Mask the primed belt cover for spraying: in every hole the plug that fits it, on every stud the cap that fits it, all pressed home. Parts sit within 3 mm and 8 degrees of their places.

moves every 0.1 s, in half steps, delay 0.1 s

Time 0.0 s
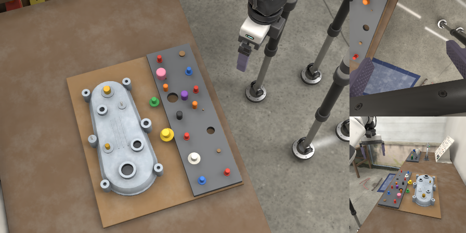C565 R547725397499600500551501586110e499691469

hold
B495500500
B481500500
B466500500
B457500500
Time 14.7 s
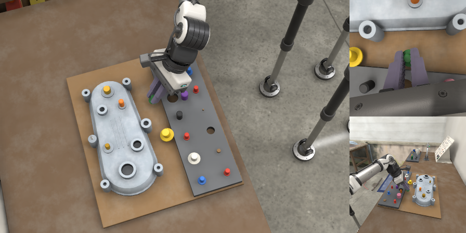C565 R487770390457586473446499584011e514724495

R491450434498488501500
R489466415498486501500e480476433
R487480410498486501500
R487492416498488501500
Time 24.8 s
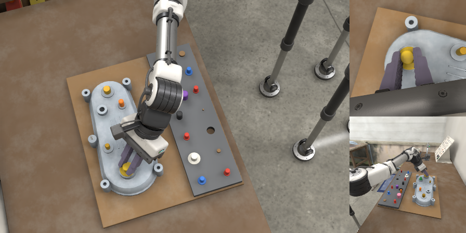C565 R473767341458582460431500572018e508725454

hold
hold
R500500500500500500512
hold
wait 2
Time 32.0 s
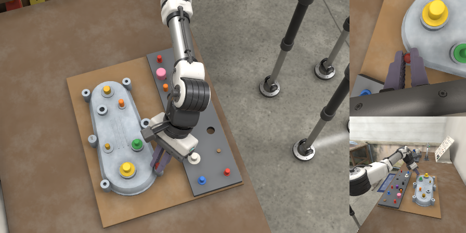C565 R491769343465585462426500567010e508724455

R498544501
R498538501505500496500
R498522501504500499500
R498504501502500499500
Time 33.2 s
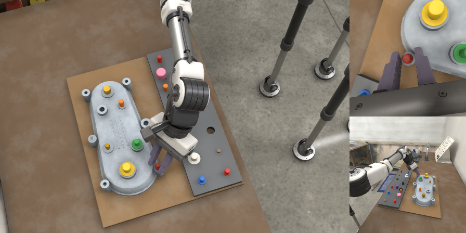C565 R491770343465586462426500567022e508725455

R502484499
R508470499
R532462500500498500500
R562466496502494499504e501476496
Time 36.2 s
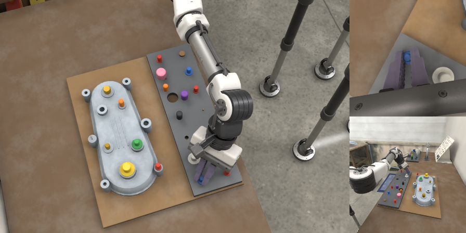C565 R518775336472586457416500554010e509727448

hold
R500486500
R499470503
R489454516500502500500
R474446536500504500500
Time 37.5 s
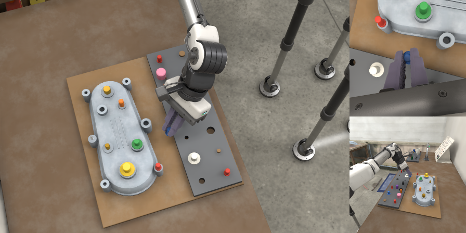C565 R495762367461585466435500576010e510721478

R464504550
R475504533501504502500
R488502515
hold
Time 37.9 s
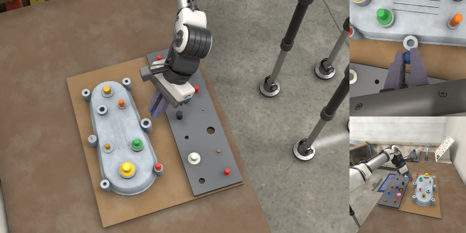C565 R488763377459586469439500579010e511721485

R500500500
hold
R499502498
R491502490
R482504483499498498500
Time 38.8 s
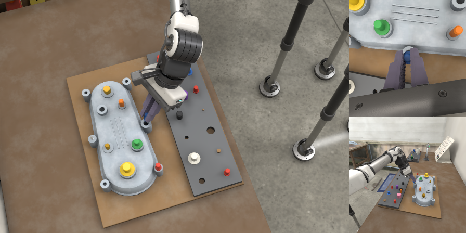C565 R483765373460586469439500579010e510723481

R499516498
R500520500
R500524500502500499500
R498530501503500497500
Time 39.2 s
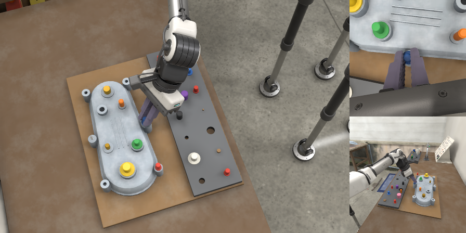C565 R483768373459585468439501579011e510724481

R497536499
R497540499503500495500
R497542499504500494500
R497538499
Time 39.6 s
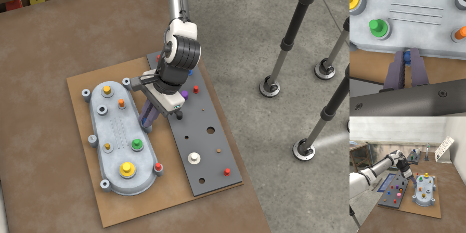C565 R483769373459585468439501579011e510726481

R498522501503500497500
R498504501500500500500
R498500501
hold
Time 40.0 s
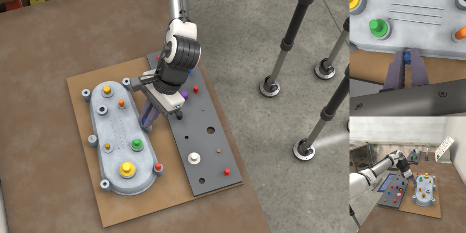C565 R483769373459585468438500579011e510725481

hold
R498498501500500500511
hold
hold
hold
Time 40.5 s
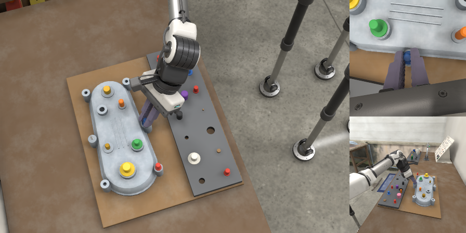C565 R483769373460586468438500579012e510725481

R500500500
hold
R502494499
R503478501
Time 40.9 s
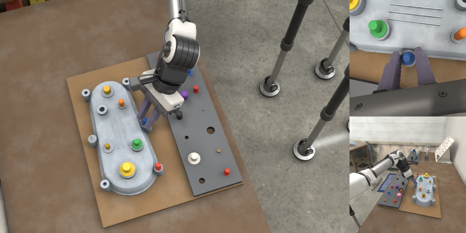C565 R483769373459586468439500579022e510725481

R514466510e503474508
R532464527
R553472546500502500507
R568484558
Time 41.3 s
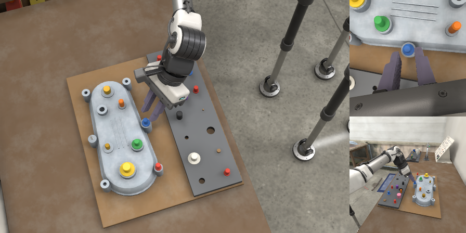C565 R489762378459585468439500579022e512721486

R574498564502502499511
R576508565
R571514561
R564518555e520500548
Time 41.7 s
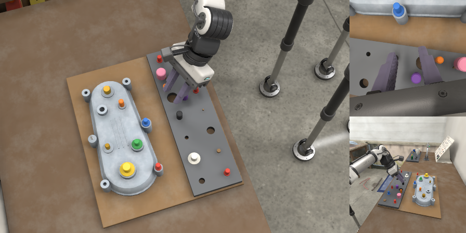C565 R504762390459585469440500580033e516721497

R550520543e517502532
R535518529502502499500
R520514516
hold
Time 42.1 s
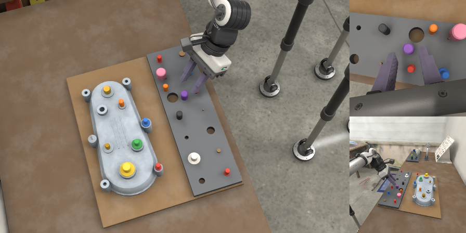C565 R512766396458586469440500580033e518722503

hold
hold
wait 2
R491510492
R480522485
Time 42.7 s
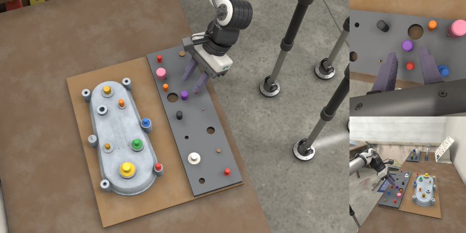C565 R512766397459586470440500580033e518722502

R480534484
R483536487
R491530492
R494520496
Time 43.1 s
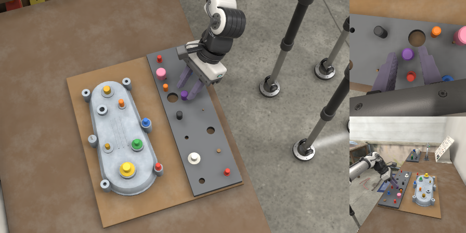C565 R508772394459586470440500580033e517726500

R497510499
hold
hold
R500500500500500500481
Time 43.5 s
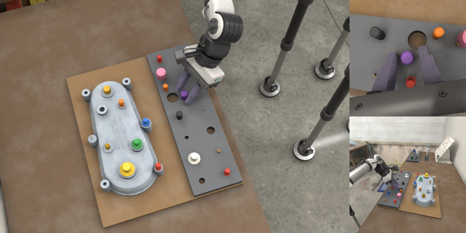C565 R508774394459586470440500580033e517727500

hold
hold
hold
hold
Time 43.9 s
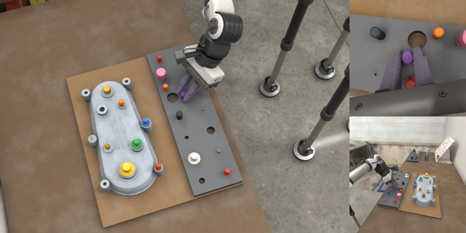C565 R508774394459586470440500580017e517727500

hold
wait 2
R499486498
R497468497
R482450485
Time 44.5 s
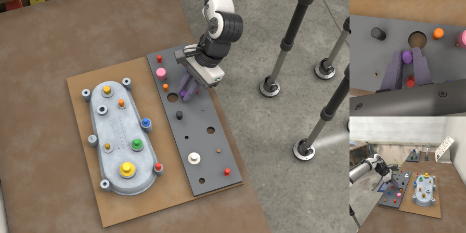C565 R507771393459586470440500580016e517725500

R463442470
R438448451
R420462436
R411476428498498501500
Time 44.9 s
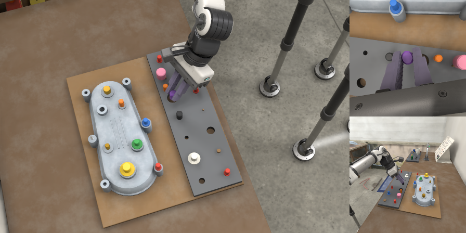C565 R496761385459586470440499580016e513720492

R408484425e481490430
R406490426e483492430
R408494427e485494423
R417500433
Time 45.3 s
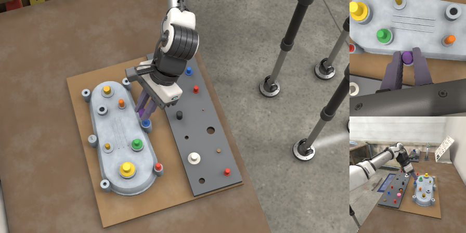C565 R477759370459586469440500580016e510719477

R429502444498500501500
R446502459
R463504472
R482504485
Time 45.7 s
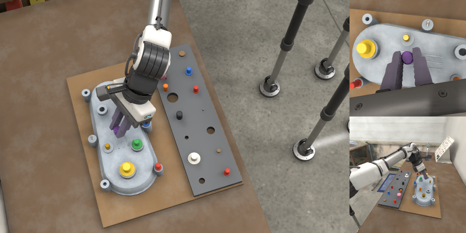C565 R466760361460586469440500580016e508720467

R494502496
hold
hold
R489502493
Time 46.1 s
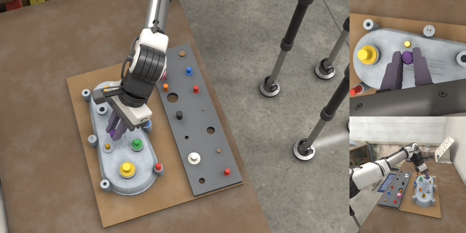C565 R465760360459586469440500580016e508720466

R478506484
R475514481
R479518482500500500492
R486518490500500500492
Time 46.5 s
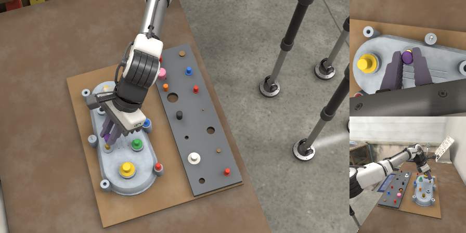C565 R461763357459586469440500580016e508722462

R494516496500500500492
R498516501
R500518500e499504503
R500522500e499506503
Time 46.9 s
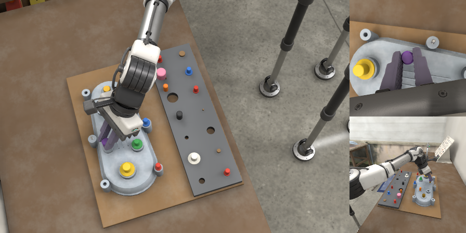C565 R460766356459586469439500580017e508723461

R498524501e499508503
R498526501e500512500
R498518501502500499500
R498524501503500497500
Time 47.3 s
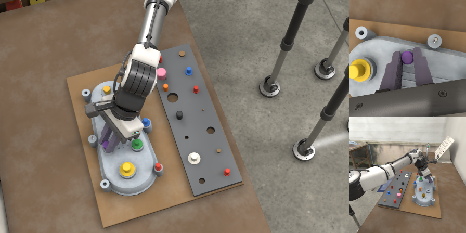C565 R460769356459586469439500580018e508724461

R498532501
R498534501
R499532503
R499514503503500497500
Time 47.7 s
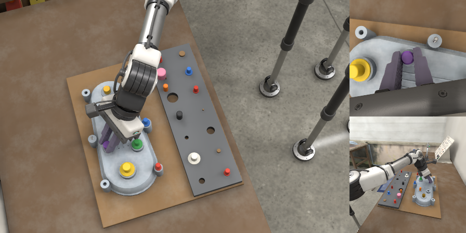C565 R460769356459586468439500579018e508725461

R499500503502500499500
R499496503
hold
hold
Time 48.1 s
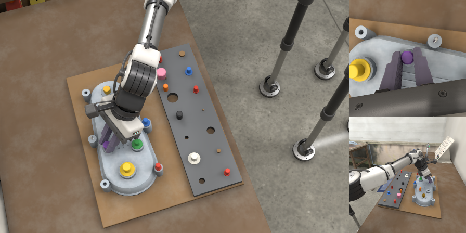C565 R460769356460586469439500579018e508725461

R500498500
hold
hold
hold
R501498502500500500511
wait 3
R500500500
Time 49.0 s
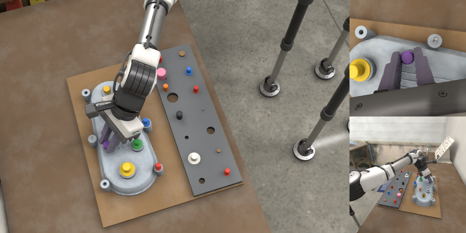C565 R460769357460586469439500579029e508725462

hold
R500496500
R501480504
R508466512501502502500
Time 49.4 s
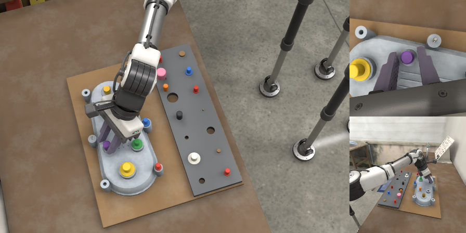C565 R460768357460586469439500579029e508724462

R527464531
R546472550500506500500
R559482565499514498500
R566492573500522500500e507488567
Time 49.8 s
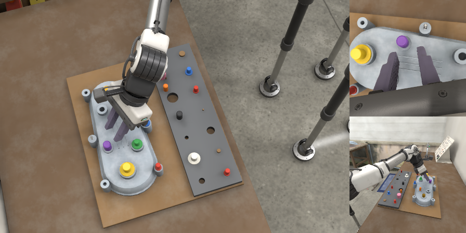C565 R468761366458586471443500582029e509721471

R570500578500526500500e509484560
R569504581502530499500
R568506579501532497500
R568510579500534500500
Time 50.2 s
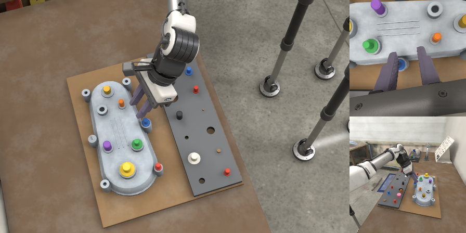C565 R482761381452585480461500592029e511719483

R568512579500532500500
R567516575502526499500
R560518567501518497500
R549520553501512497500e512500536
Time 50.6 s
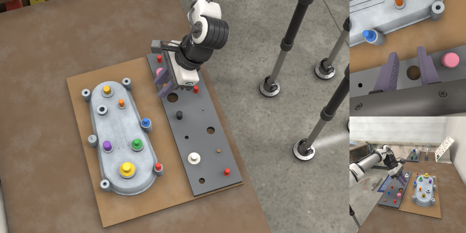C565 R495763396449585488478500597029e513720492

R533518537e509502528
R520514523
R509508510500502500500
hold
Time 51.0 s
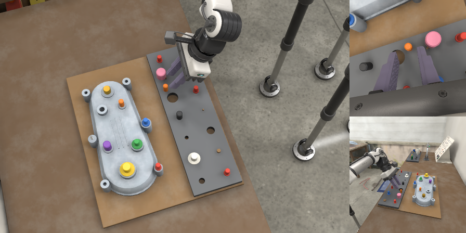C565 R500766401449585490481500598029e515721496

hold
hold
R489510497
R477520495
R473532496
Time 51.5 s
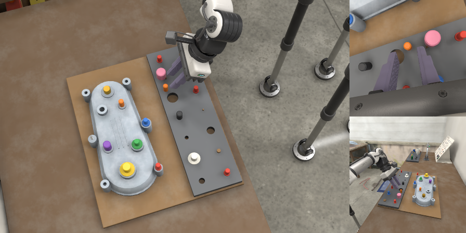C565 R499767401449585490481500598029e515722495

R480534496
R487530498
R493520498
R497510499
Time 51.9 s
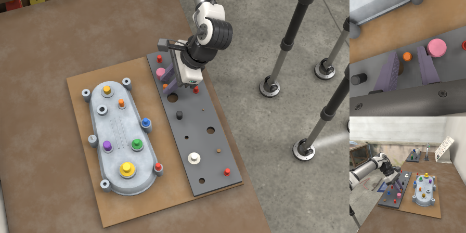C565 R495774400449585490481500598029e515725495

hold
hold
R500500500500500500480
hold
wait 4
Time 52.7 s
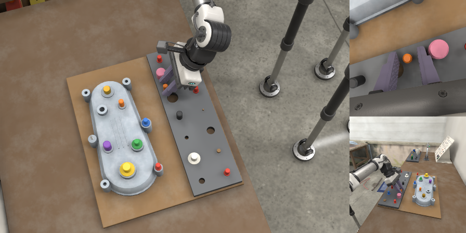C565 R495774400449585490481500598025e515725495

hold
hold
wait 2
R500486500
R497468497
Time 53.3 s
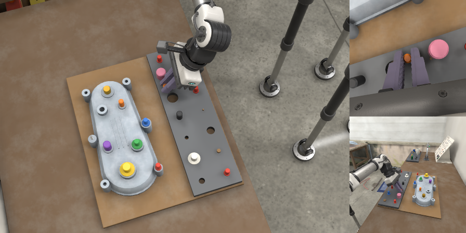C565 R495774400449585490481500598012e515725495

R483450487500498500500
R465442471500494500500
R442448452500486500500
R426462434500478500500
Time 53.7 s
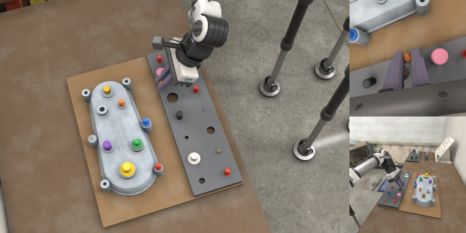C565 R490764396449585489478500598012e513720491

R416476425500472500500e487488454
R414484423498468501500
R412490424499466503500
R412494426499468503500
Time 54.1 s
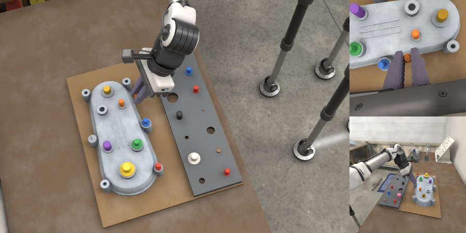C565 R473760382453586479460500591012e511719482

R420498431499474503500
R432500440498482501500
R450504456e495500453
R465504471
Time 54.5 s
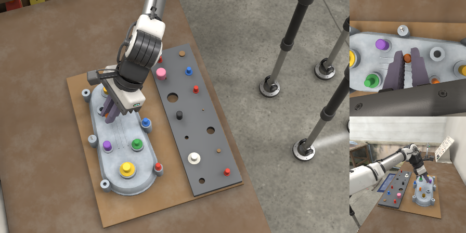C565 R458760369457586472445500584012e509720470

R483502487
hold
hold
R500502500
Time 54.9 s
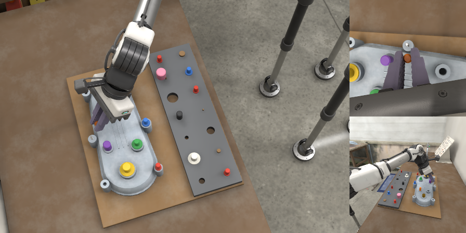C565 R455760366457586471445500584012e508720468

hold
hold
R489502493500498500500
R478506484
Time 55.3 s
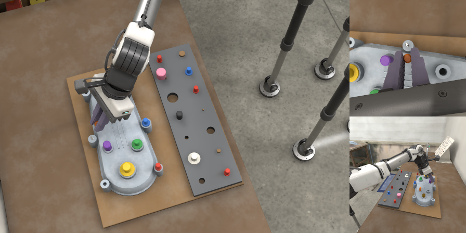C565 R454760366457585471445500583012e508720467

R473512482
R475518483501500502494
R486518490501500502494
R494516496500500500494
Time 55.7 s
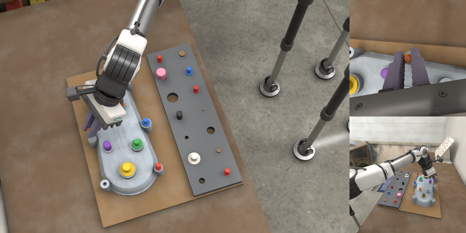C565 R449764363457585471444500583012e508722463

R497516499
R500518500
R500522500
R500526500
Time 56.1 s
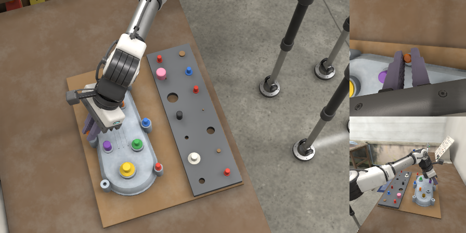C565 R449766362457585471444500583012e508724463

R498532501
R498522501502500499500
R498524501503500497500
R496532501
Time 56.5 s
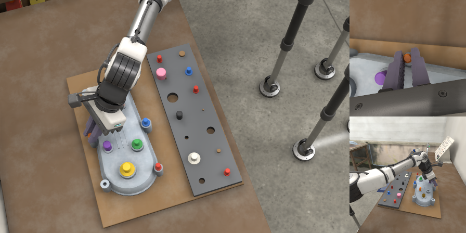C565 R449769362457585471444500583012e508726463

R498534501
R496530501
R496514501501500497500e499498498
R496500501500500500500e499488503
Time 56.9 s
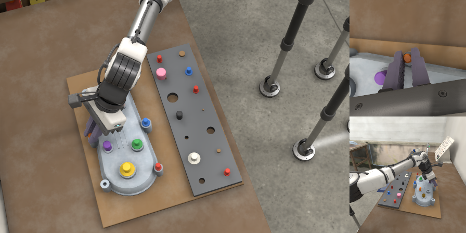C565 R450769362457586471444500583012e508726463

R498496501e499490503
hold
hold
R500500500500500500500
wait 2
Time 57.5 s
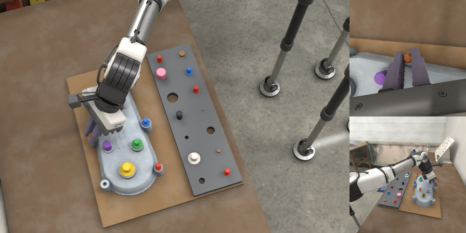C565 R450769362457586471444500583012e508725463

hold
R500500500500500500511
hold
hold
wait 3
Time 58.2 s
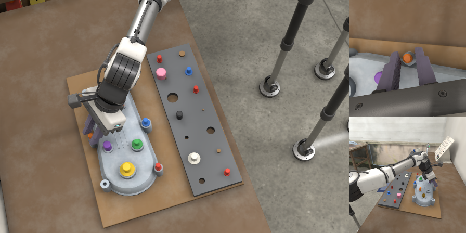C565 R450769362457586471444500583023e508725463

R500498500
R501486504
R504468507
R523462526500502500500
R545468548500502500505
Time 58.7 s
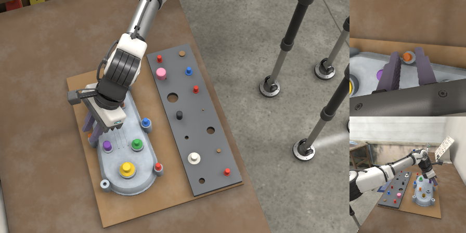C565 R451764364457586471444500583023e508723465

R564480572500504500500
R573488581502506499511e513486590
R579496586502508499500
R579502587501508497515
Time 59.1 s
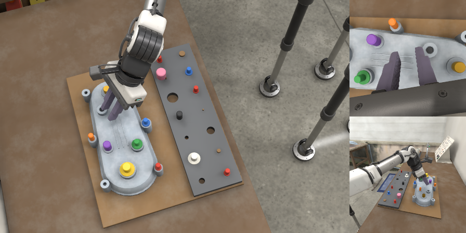C565 R465761379455585473447499585034e511720483

R580506589501510497500
R582508589501510497500
R581512587501510497500e534500584
R579516587501508497500
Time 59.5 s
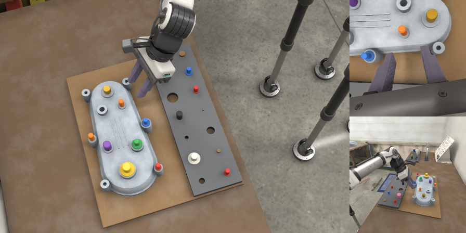C565 R482762397454586476453500588039e517721500

R573518579501506497500
R565520569501504497500
R549518551
R532516534501502497500
